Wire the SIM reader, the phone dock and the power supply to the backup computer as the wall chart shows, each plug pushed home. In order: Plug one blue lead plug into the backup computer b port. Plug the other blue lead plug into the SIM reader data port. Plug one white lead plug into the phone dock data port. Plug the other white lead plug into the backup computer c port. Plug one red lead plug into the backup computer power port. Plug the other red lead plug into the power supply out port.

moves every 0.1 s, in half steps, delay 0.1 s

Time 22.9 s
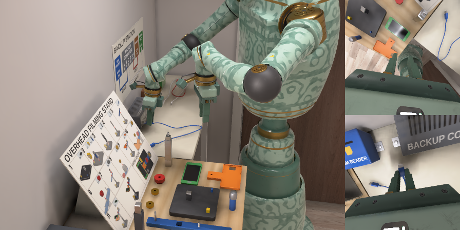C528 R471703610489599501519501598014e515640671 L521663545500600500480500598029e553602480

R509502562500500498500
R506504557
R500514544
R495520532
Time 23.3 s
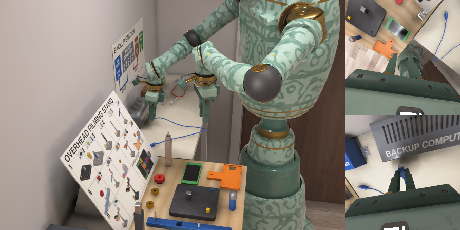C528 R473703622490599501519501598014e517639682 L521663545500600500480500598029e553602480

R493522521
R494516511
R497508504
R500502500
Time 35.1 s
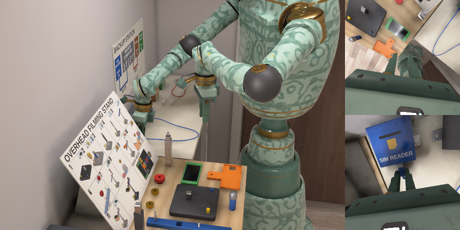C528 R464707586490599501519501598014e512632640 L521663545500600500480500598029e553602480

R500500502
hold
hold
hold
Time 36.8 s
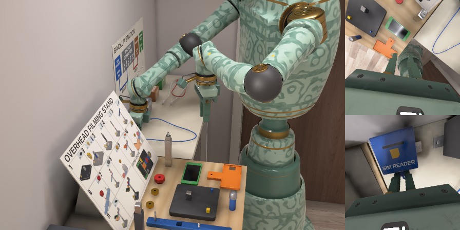C528 R460707586491600501519501598014e512629635 L522663545500600500480500598029e553602480

hold
R492498501
R496498501
R500500500
R504500499
hold
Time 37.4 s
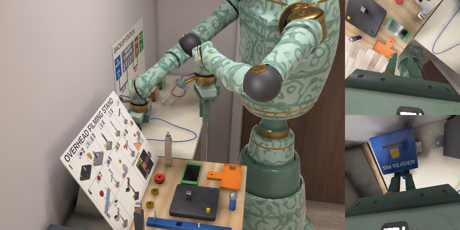C528 R460707586490600501519501598014e512630637 L521663545500600500480500598029e553602480

hold
hold
R504498499500500500510
R504498499500500500506
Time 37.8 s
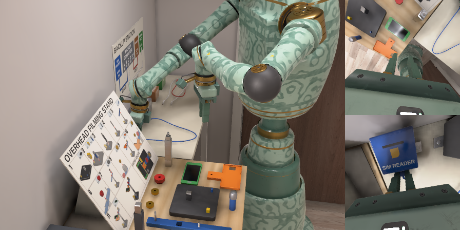C528 R460707586489599501519501598014e512630637 L521663545500600500480500598029e553602480

hold
R502500502
R502496502
R502488502
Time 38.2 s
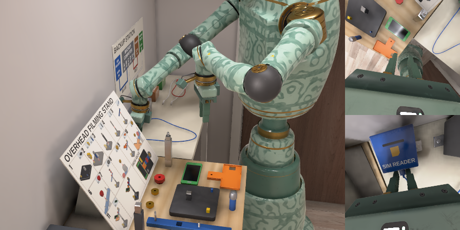C528 R461707586489599501519501598020e512631637 L521663545500600500480500598029e553602480

R503476505500496498500
R507462511500490498500
R512454532500478498500
R522454558500462498500e486512599
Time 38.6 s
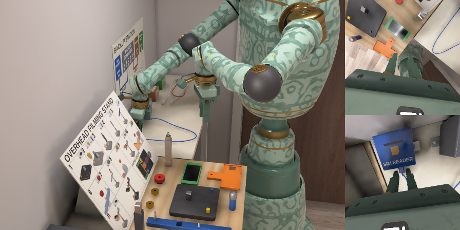C528 R461703587490599501516501599020e511631642 L521663545500600500480500598029e553602480

R531458579501448496500
R537462592501438494500
R541470597501434494500
R541480597503432494500
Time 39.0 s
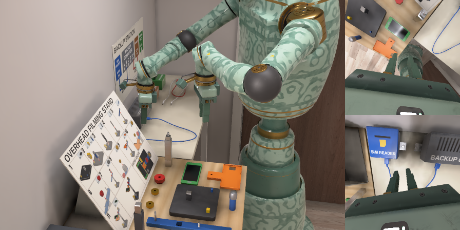C528 R467694602492600498483501598020e509633664 L521663545500600500480500598029e553602480

R540492599505432495500
R540502599505432495500
R540510599505432495500
R541514597505432497500
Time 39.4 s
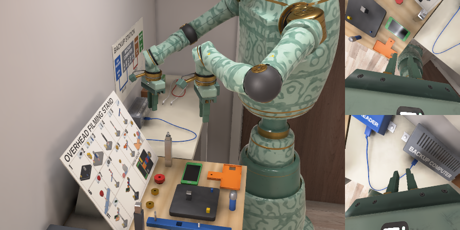C528 R475691622496600497439500579020e513632686 L521663545500600500480500598029e553602480

R541514597505432497500
R537514592505436497500
R531510577505446497500
R522508556502462498500
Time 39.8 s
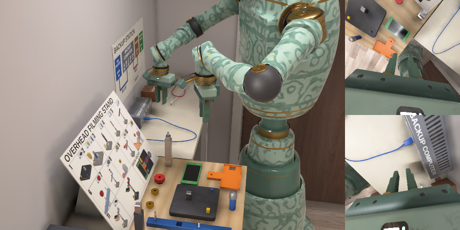C528 R483694641499600498409500542020e520629703 L521663545500600500480500598029e553602480

R514504532502478498500
hold
R502500502500498500500
hold
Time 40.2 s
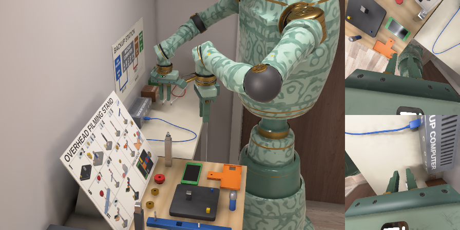C528 R486695649500600500403500524020e524627709 L521663545500600500480500598029e553602480

hold
hold
Re507512497
Re522534489
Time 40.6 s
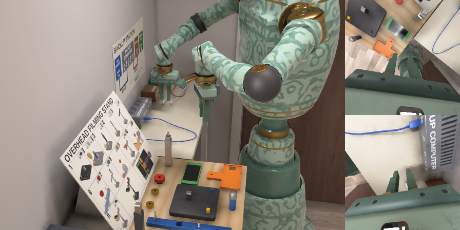C528 R486695649500600500403500524020e524627709 L521663545500600500480500598029e553602480

Re535552483
Re540558475
R500500500e543560468
Re544560460
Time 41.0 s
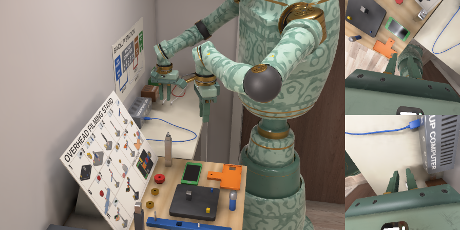C528 R486695649500600499403500524020e530636706 L521663545500600500480500598029e553603480

Re545560452
Re544560446
R500500500e546558436
Re543554427
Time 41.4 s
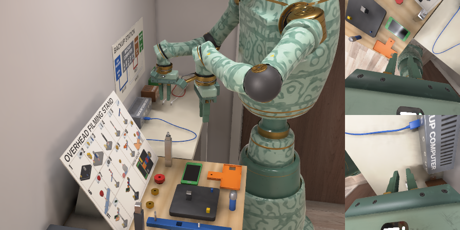C528 R486695649500600499403501524020e539648697 L521663545500600500480500598029e553602480

R498498500502500502500e542546417
Re539540413
R500498500e525526435
hold
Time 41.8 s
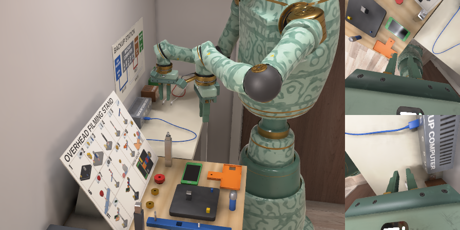C528 R486695649500600499403500524020e548658681 L521663545500600500480500598029e553602480

hold
R500500500
R500500512502490502500
R500500530501480504500
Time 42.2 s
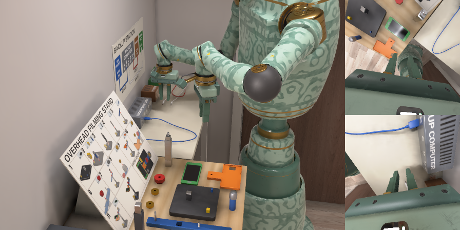C528 R486695649500600500403500524020e550660678 L521663545500600500480500598029e553602480

R500504559501464508500
R501508581501450510500
R501512591500442512500
R499516589500444512500e540474574
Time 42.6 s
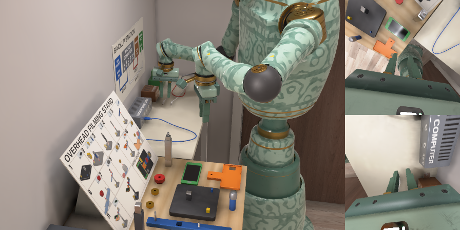C528 R486696660495600500400495500020e553657689 L521663545500600500480500598029e553602480

R500514571499454510500e535480553
R501508547499468508500e523486536
R501504522
hold
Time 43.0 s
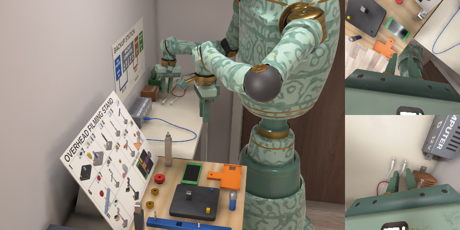C528 R486699675489599496406488468020e559653701 L521663545500600500480500598029e553603480

R500500502500500500500
hold
hold
R503522490
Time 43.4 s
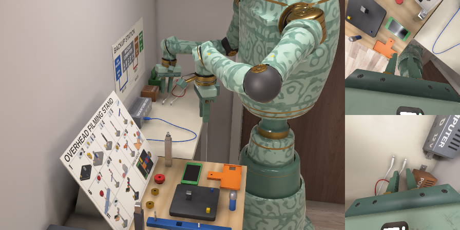C528 R486699676488599496407488466020e560653702 L521663545500600500480500598029e553603480

R504542484
R504546488
R501536496
R500526500
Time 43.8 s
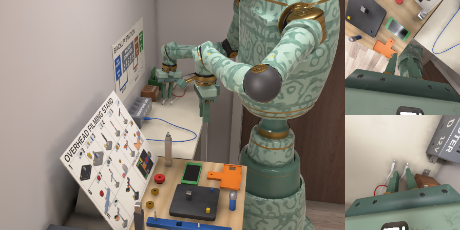C528 R486706674489599496407488466020e561654700 L521663545500600500480500598029e553603480

R500518500
hold
R502504498
hold
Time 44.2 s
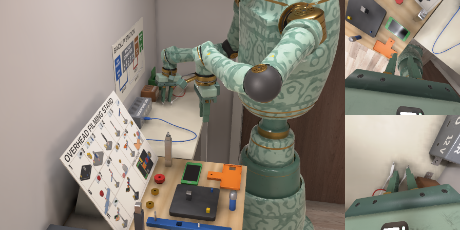C528 R486709674488599496407488466020e561655699 L521663545500600500480500598029e553602480

hold
R496502501500498498500
R488502502500496498500
R486502502
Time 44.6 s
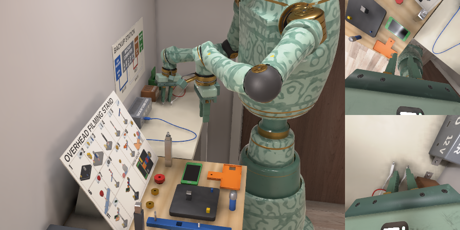C528 R485709674488599496407488465020e561655699 L521663545500600500480500598029e553603480

R488504502500498500500
R490506501500498500500
R490508501496496499500
R494508501487496492500
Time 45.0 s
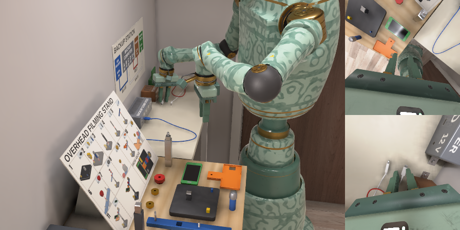C528 R482710674488599496408488464020e558654699 L521663545500600500480500598029e553603480

R498502502475496488500
R500500502470496486500e483492504
R500500500470496486500
R500498498479498491500
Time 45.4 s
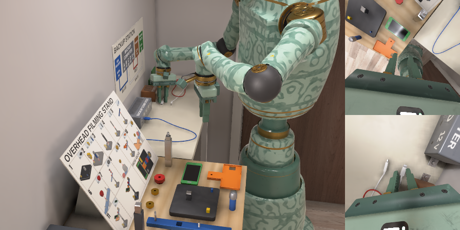C528 R482711675497598479408489463020e555653700 L521663545500600500480500598029e553602480

R500498500
hold
hold
hold
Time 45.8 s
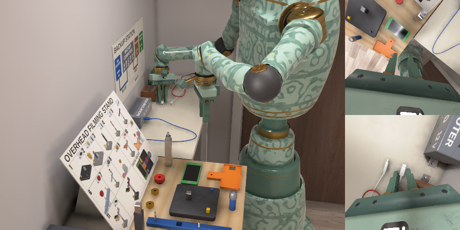C528 R482711674500596472408489463020e553652700 L521663545500600500480500598029e553602480

R500500500500500498497
R500500500503500496500
R500500500503502494500
R500502500503504494497
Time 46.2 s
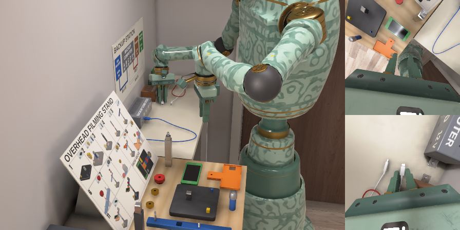C528 R482711674501596473408491463017e553652700 L521663545500600500480500598029e553602480

R500502500503508492500
R500502500501520492497
R498502498501530492500
R498502498501534494497
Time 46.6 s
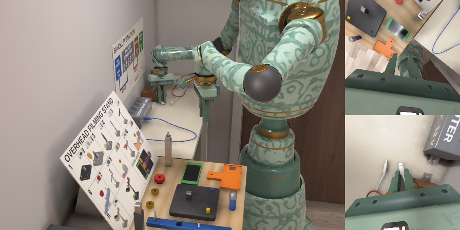C528 R481711675504597474404497473012e551652699 L521663545500600500480500598029e553602480

R498502498503534494500
R498502500505532497500e510508489
R498504500508530499500
R498506500512526500500
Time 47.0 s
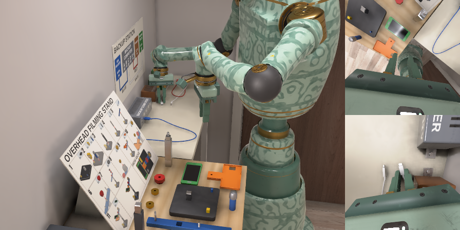C528 R481711674501597476400500496011e552653698 L521663545500600500480500598029e553602480

R500508500516520500500
R500510500518512499500
R500510500516506498500
hold
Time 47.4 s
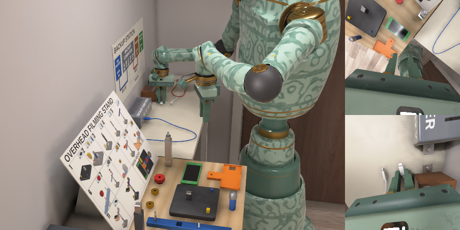C528 R481712674499599488400500508012e552654696 L521663545500600500480500598029e553602480

hold
R500504500500500500494
R502494502502500500494
R506470503506500499494
